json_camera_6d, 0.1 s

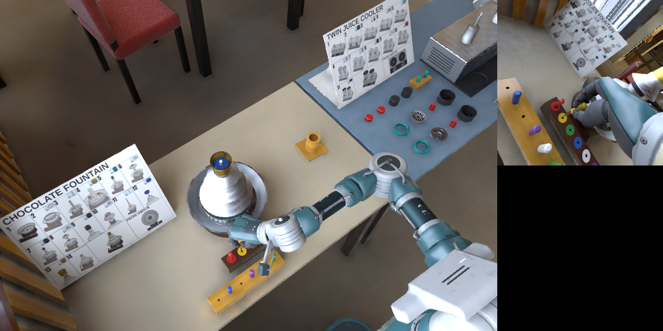R -23 224 1128, -10 46 88, -91 -41 12, 3, tips 16 37 124, 23 51 124, 6 59 126, -10 42 56, -22 42 51. Base. Camera 1222, -3 -51 -86
{"arm": {"position": [-0.023, 0.224, 1.128], "rotation": [-0.413, 0.786, -0.459, -0.906, -0.408, 0.117], "gripper": 0.003, "thumb": [0.016, 0.037, 0.124], "index": [0.023, 0.051, 0.124], "middle": [0.006, 0.059, 0.126], "ring": [-0.010, 0.042, 0.056], "little": [-0.022, 0.042, 0.051]}, "base": [0.000, 0.000, 0.000]}

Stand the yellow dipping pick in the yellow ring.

{"arm": {"position": [-0.023, 0.228, 1.135], "rotation": [-0.416, 0.786, -0.458, -0.905, -0.410, 0.117], "gripper": 0.000, "thumb": [0.015, 0.048, 0.120], "index": [0.023, 0.049, 0.123], "middle": [0.006, 0.049, 0.121], "ring": [-0.011, 0.042, 0.056], "little": [-0.022, 0.042, 0.051]}, "base": [0.000, 0.000, 0.000]}
